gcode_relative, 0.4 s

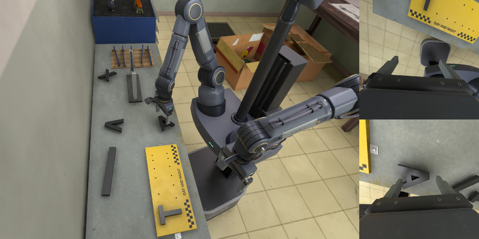R 326 -193 58, 0 1 -100, 14 -99 -1, 89. L 296 287 240, 0 0 -100, 0 -100 0, 110. Base. Camera 680 485 919, -37 -54 -75, -88 46 11

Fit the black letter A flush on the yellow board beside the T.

T1 G91 G1 X-0.3 Y0.0 Z-5.1
